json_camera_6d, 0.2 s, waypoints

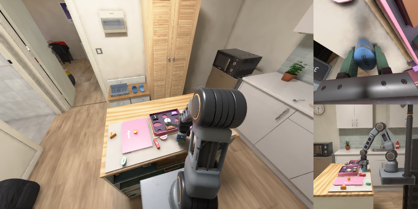R 163 228 714, 0 75 66, 28 -63 72, 39. Base. Camera 1581, 0 -75 -66
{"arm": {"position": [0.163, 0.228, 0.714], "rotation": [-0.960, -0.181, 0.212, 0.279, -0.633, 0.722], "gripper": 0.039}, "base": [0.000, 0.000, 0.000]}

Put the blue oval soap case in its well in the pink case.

{"arm": {"position": [0.149, 0.199, 0.703], "rotation": [-0.972, -0.153, 0.181, 0.237, -0.641, 0.730], "gripper": 0.029}, "base": [0.000, 0.000, 0.000]}
